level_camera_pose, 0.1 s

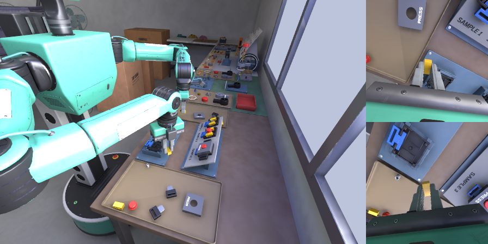R -45 439 453, 0 100 -1, 88 0 47, 14. L 13 440 749, 1 100 0, 2 0 -100, 14. Base. Camera 521, 2 57 82, 100 -3 0
R489610363500600499588500547014 L503610437501600500502500400014 B500500500

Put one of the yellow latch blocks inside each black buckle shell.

R483610372500600500563500578000 L495610429501600500484500401000
